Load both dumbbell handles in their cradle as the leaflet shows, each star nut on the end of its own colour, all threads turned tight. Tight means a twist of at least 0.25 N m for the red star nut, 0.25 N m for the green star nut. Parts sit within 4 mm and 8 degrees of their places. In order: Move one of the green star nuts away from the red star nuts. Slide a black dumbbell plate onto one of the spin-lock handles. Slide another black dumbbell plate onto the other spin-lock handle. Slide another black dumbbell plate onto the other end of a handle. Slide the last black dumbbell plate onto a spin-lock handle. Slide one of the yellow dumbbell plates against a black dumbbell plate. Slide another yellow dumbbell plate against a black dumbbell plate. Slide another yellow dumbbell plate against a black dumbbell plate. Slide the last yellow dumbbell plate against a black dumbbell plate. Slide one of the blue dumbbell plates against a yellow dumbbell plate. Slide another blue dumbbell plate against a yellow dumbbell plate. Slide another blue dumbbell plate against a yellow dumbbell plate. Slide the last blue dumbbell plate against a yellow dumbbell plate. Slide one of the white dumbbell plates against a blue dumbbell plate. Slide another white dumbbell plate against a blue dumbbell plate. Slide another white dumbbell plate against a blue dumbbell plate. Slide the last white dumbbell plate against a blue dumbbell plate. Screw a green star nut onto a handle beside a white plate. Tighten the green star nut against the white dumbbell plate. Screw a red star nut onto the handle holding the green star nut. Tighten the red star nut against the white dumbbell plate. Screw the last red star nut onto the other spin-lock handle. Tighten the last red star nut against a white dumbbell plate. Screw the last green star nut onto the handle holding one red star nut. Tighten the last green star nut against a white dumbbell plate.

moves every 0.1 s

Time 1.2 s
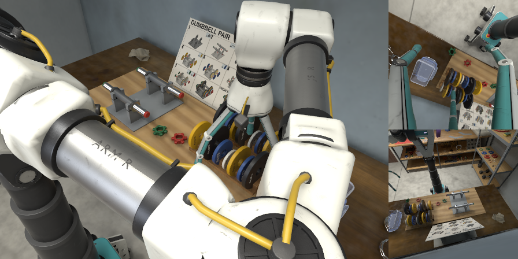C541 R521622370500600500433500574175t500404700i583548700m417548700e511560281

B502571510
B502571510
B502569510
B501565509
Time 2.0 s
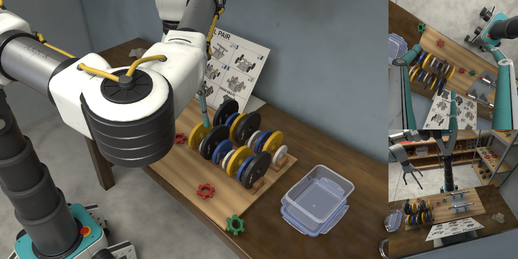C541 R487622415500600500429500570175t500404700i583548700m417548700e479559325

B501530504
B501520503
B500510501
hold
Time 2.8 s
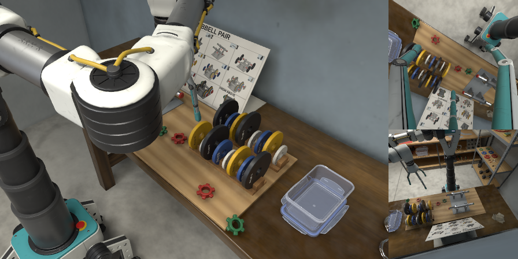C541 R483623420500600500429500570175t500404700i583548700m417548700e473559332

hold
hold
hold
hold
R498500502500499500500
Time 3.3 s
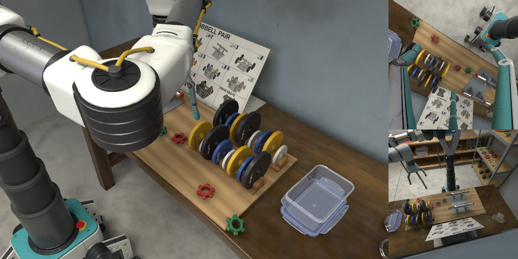C541 R482623421500600500429500570175t500404700i583548700m417548700e474560333

R496506509499495500500t500506500i495497500m505497500
R494514520499489501500t500512500i490494500m510494500
R490528537497480502500t500512500i490494500m510494500
R487539553496472503500t500511500i491495500m509495500
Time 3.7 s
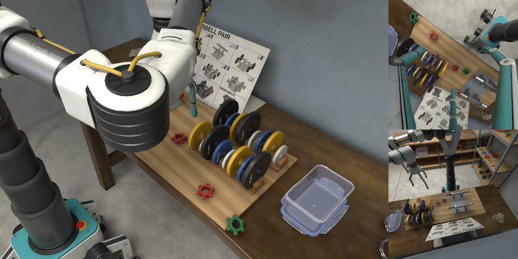C541 R481626425499600499422500563156t500416700i573542700m427542700e477565339

R484549564495466504500t500511500i490495500m510495500
R482553571495462504500t500511500i491495500m509495500
R480555573495460504500t500511500i491495500m509495500
R480556574496460504500t500511500i491494500m509494500
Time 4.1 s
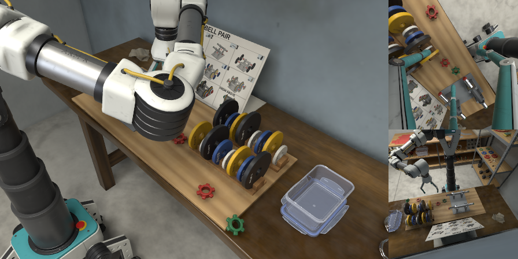C541 R476643446495600492404498529128t500430700i562536700m438536700e483583364

R480555572496461504500t500511500i491494500m509494500
R481552569496463504500t500511500i490494500m510494500
R484544557497468503500t500511500i490495500m510495500
R487533544498476502500t500511500i490495500m510495500
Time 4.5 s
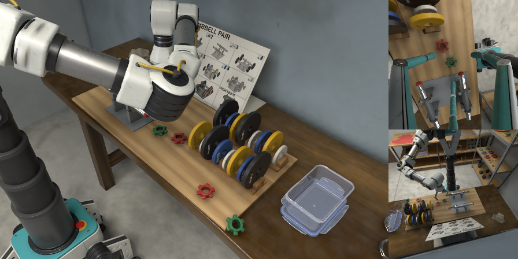C541 R470660467495599484401493488099t500445700i549528700m451528700e481593390

R492520526499485501500t500512500i490494500m510494500
Rt500512500i490494500m510494500
Rt500512500i490494500m510494500
Rt500511500i489494500m511494500
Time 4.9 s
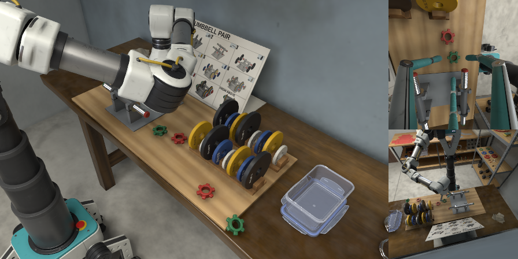C541 R468665473496598482403491476068t500461700i536521700m464521700e480595397

Rt500506500i495497500m505497500
Rt500503500i495497500m505497500
Rt500504499i495497499m505497499
Rt500509498i489494498m511494498
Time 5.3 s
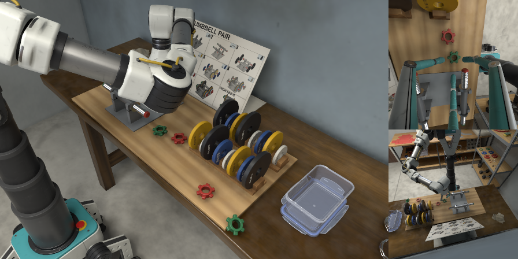C541 R468665473496598483403492476051t500469700i528516700m472516700e480595397

R498498500t500499500i499500500m501500500
R497498501i503502501m497502501
hold
Ri502501500
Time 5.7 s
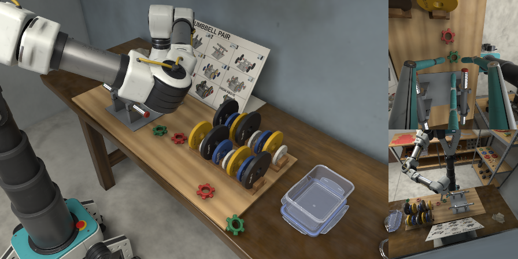C541 R468665474496598483403492476050t500468700i527516700m473516700e480595397

R498498500
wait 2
R499498500
Re502501499
R499498500e504504499
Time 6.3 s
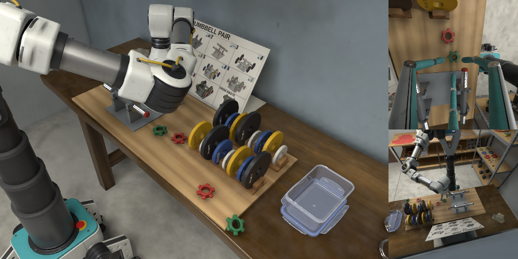C541 R468664474496598483403492476051t500468700i527516699m473516700e480595397

Re505509499
Re505512499
Re505514500
Re504514500
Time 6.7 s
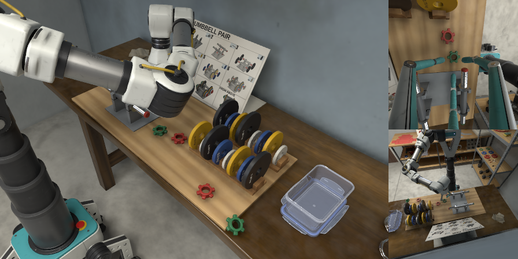C541 R468665474496598483403492476051t500468700i527516699m473516700e481599398

R498499500e504513500
Re503510500
R498500500
hold
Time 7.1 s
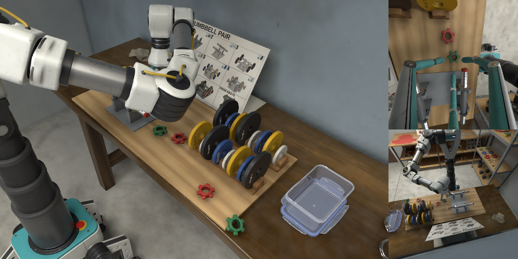C541 R468665474496598483403492476051t500468700i527516699m473516700e482602398

hold
hold
R497508499e501497496
R496517497e502496494
R494528495e500501492
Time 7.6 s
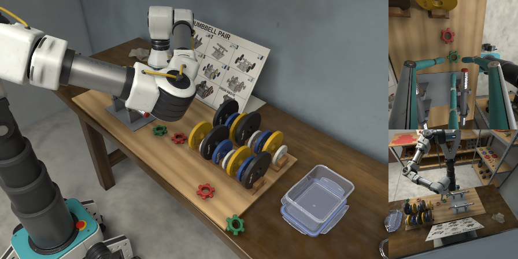C541 R467667473496598483403492476051t500468700i527516699m473516700e483602398

R493534493e498507491
R492538492500500499500
R492539493
R492540493
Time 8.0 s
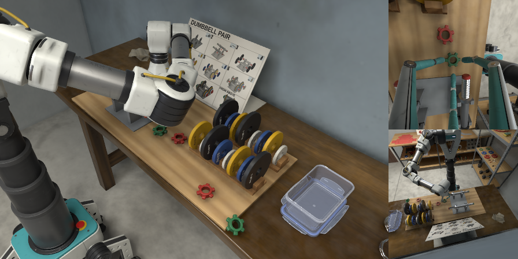C541 R466678471496598483403492476051t500468700i527516699m473516700e482604396

R493540494t500503500i498498500m503498500
R495535496t500508500i493496500m508495500
R497529498t500501500i498499500m502499500
R498518499t500506499i492496498m507496498
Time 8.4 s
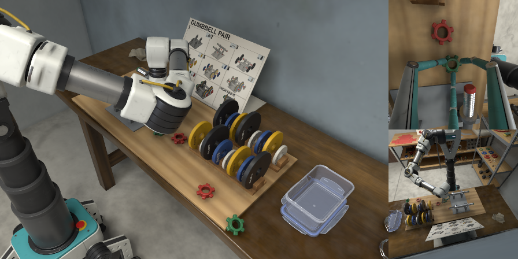C541 R464690470496598483403492476040t500473700i523513699m478513700e479609395

Rt500509498i490494497m510494497
Rt500510498i489493497m512493497
Rt500510498i488493497m512493497
Rt500510497i487492496m512492496
Rt500512497i486492496m514491496
R499499500i484491495m515490495
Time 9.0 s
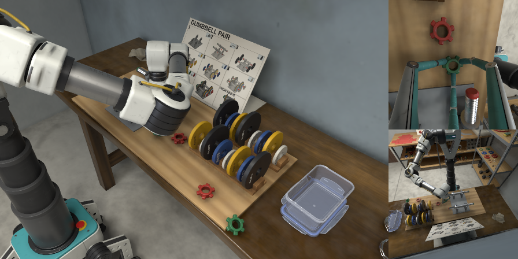C541 R464692470497598483403492476035t500475699i521512699m480512699e479610395

R500492499t500513497i483490495m516490495
R502483499
R509470496
R516461491t500511497i487492496m514491496
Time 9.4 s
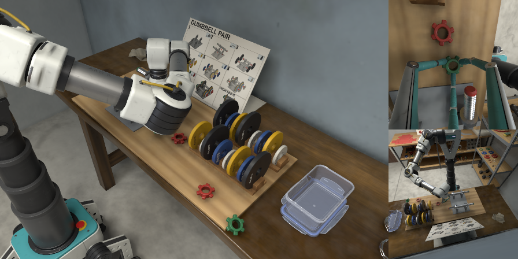C541 R465688469497598483403492476035t500475699i520512699m480512699e480608394

R516461482t500509498i490493497m511493497
R512468471i489493497m513493496
R504478459t500511497i487491496m515491495
R497489449500500501500t500513497i485490495m516490495
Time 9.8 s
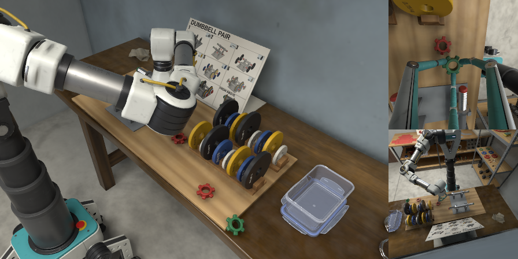C541 R470678462497599483403493476035t500475699i520512699m480512699e483602386

R492497442t500513496i484490494m517490494
R490502442
R491510449
R492517459i484490495
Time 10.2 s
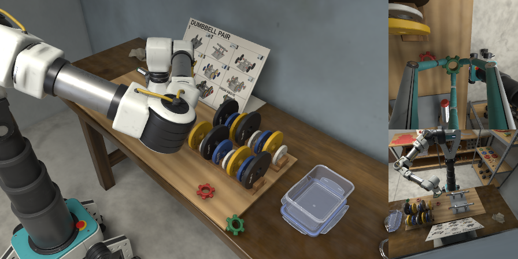C541 R468679444496599484403492476035t500476699i520512699m480512699e482599368

R494525473
R496530484
R498530492
R498527497
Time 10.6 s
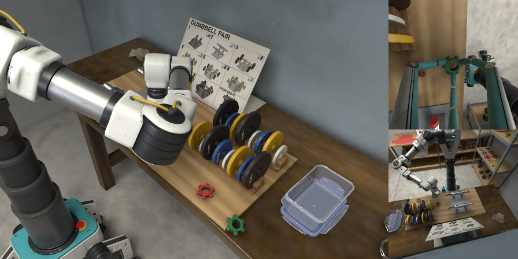C541 R467687437496599483403492476035t500476699i520512699m480512699e480600363

R498518499
hold
hold
R499500500
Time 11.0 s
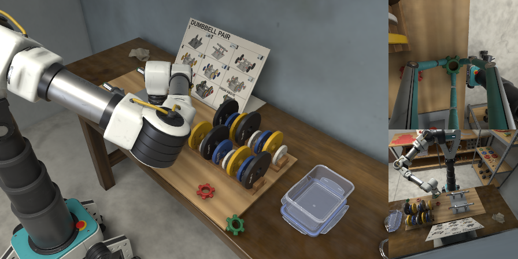C541 R467692437496598483403492476035t500476698i520512699m480512699e480601363

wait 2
Rt500506499i491495498m508495498
Rt500499500i500500501m500499500
Ri501500500m499500500
Rt500499500i501501500m499501500
R499500500t500498500i501501499m499501500
Rt500497500i502501500m498501500
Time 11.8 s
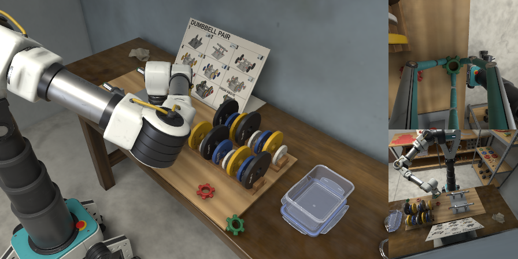C541 R467692437496598483403492476040t500473699i523514699m478514699e480601363

Rt500495500i504502500m495503500
Ri504502500m495502500
Rt500498501
hold
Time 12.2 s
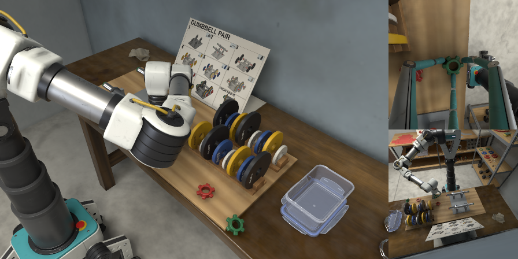C541 R467692437496598483403492476050t500468699i527516699m473516699e480601363

R499494500
R499484500
R499475500
R498469500
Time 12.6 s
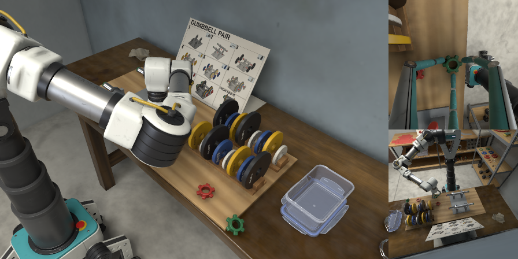C541 R467688437496599483403492476050t500468700i527516699m473516699e480600362

R498473500
R498482500
hold
hold
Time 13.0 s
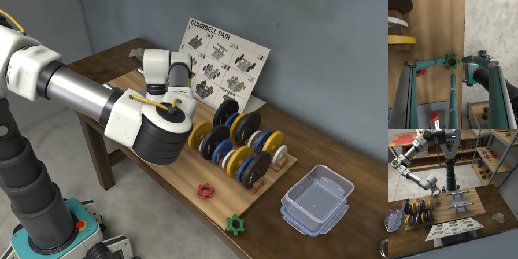C541 R467683437496599483403492476050t500468700i527516699m473516699e481598362

hold
hold
R499489500
R500478500t500503500i498499500m502499500
R503464502500502500500t500509500i494496500m507496500
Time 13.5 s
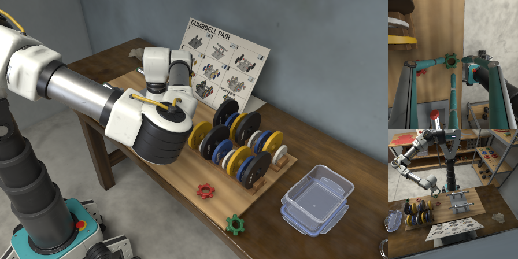C541 R467680437496599483403492476049t500469700i527516699m473516699e481597362

R507457505501504500500t500502500i499499500m501499500
R519459513501510499500t500506499i493496499m507496499
R532466521502517498500t500503500i499499500m501499500
R547474530503525497500t500505500i497498500m503498500
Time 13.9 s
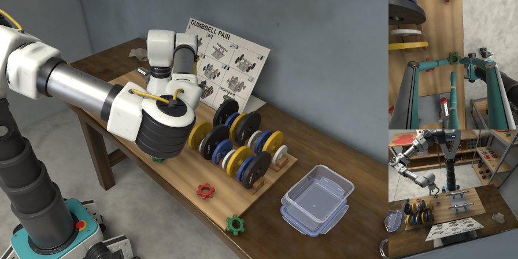C541 R472668440495599485402493484034t500477699i521512699m480512699e483593363

R559479537504531496500i497498501m503498501
R567481540504535495500t500501500i500500501m501500500e508495527
R570482543504537495500t500506498i493496498m507496498
R571482543505537494500t500501500i499499500m501499500
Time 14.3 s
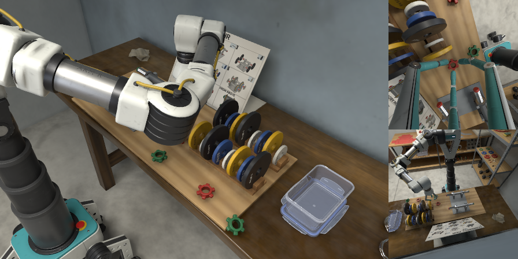C541 R492662453495599491402496519028t500481699i518510699m482510699e485592371

R570483543505537494500t500503499i494497498m505497499
R568483542505536494500t500497501i502501501m498501501
R564484539504534495500
R552487533504528495500
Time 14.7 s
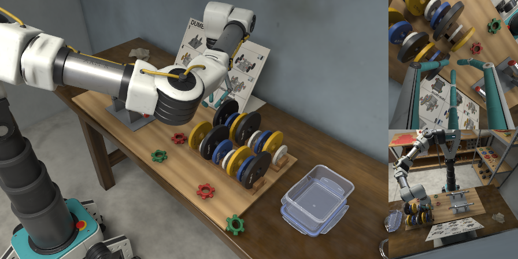C541 R514657467497600497417499555026t500480699i517510699m483509699e487591385

R539489525503521496500
R523493515502513497500
hold
hold
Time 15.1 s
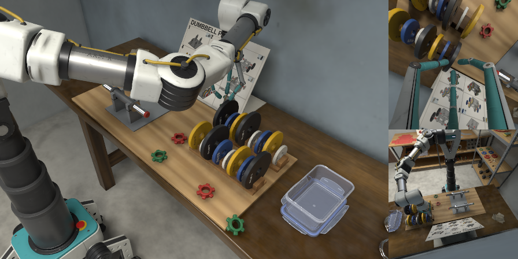C541 R524655474499600500429499570027t500480699i518510699m483510699e487589392

hold
R498498500500500499500
hold
R498500500
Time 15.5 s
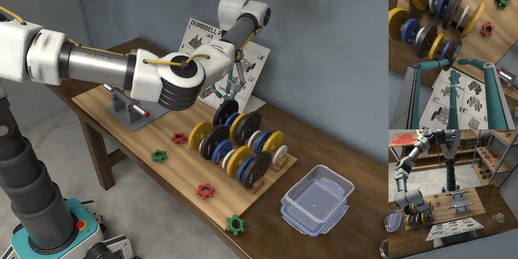C541 R524655474500600500429500570027t500480699i518510699m483510699e487589392

R498505500
R498511500
R498517501
R498521501t500502500i498499500m502499500
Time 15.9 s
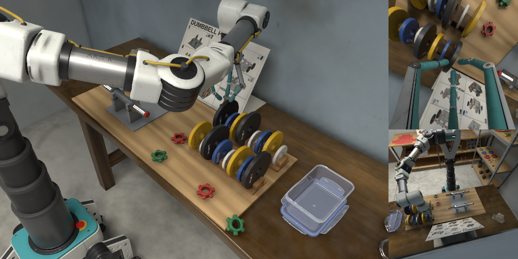C541 R524658474500600500429500570027t500480699i518510699m483510699e487590393

R498521501500500499500t500504500i496498500m504498500
R498519500t500505500
R498513500t500499500i496498500m504498500
Rt500498500i496498500m504498500
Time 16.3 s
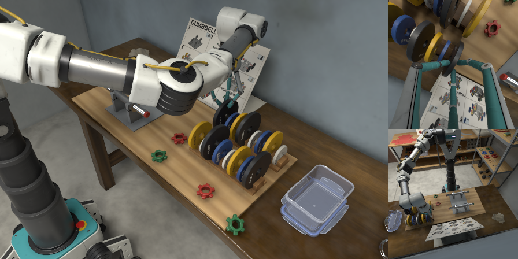C541 R524664474500600500429501570019t500482700i513508699m487508699e486593393

Ri496498500m504498500
Ri496498500m504498500
Ri496498500m504498500
Ri496497500m504497500
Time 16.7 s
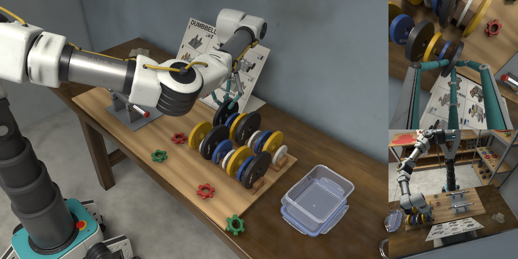C541 R524665474501600500429501570014t500480700i509506699m492506699e486593393

Ri496497500m504497500
Ri496497500m499500500
Ri495496500
Rt500515495i483489491m518489491
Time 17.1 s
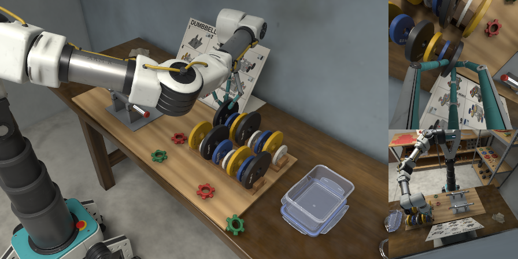C541 R524665474501600500429501570011t500480700i505504700m493505700e486593393

Rt500530488i466479478m536478479
Rt500540481i455473466m547472468
Ri457473468m543473469
R498495500
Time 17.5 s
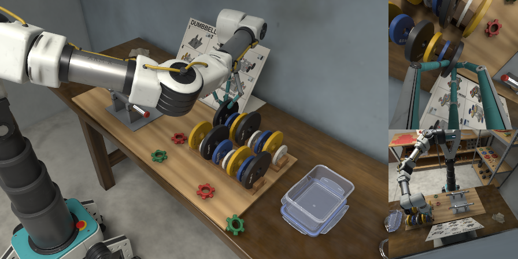C541 R524665474500600500429500570004t500483698i502503699m498504697e486593393

R499492500
R499482500
R498472500
R495467502
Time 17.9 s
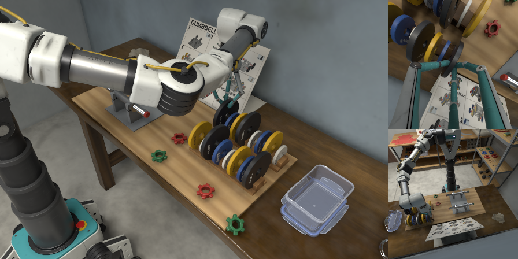C541 R524663474500600500429500570003t500483698i502504699m498504697e486593392

R490470504
R478478509
R465489515
R451496522i456473467
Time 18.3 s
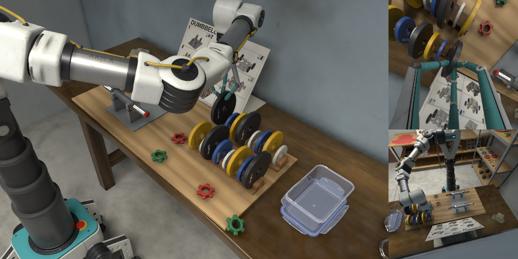C541 R520657476500600500429500570003t500483698i502503699m499504697e487591393

R441502526
R436505528
R436505528
R444504524500500501500m542473470
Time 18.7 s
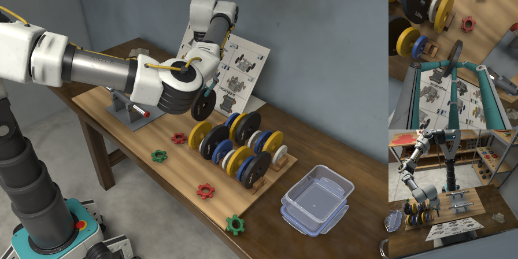C541 R501660484501600500429501570004t500483698i503503699m499504697e485595397

R455502519
R472499512
R485497506
hold
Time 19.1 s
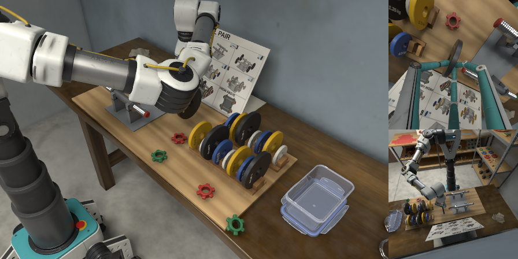C541 R490662489500600500429500570004t500483698i503503699m499504697e484598400

hold
hold
hold
R495495508500502500500
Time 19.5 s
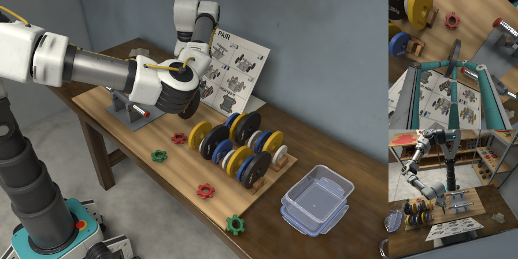C541 R490662489500600500429500570004t500483698i505502700m500504697e484598400

R492496517501505500500
R489497525502507501500t500538483
R486497527502507501500
R486496523
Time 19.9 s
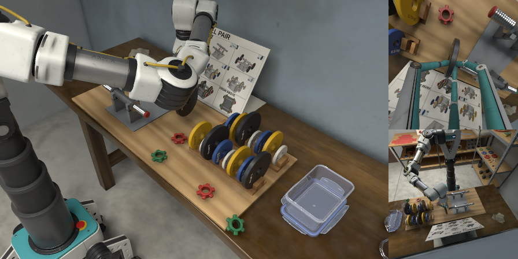C541 R488663495498600502433498574005t500483698i506502700m501504697e483599406

R486495518501503500500
R486495514
R485495513500501499500
R482495516
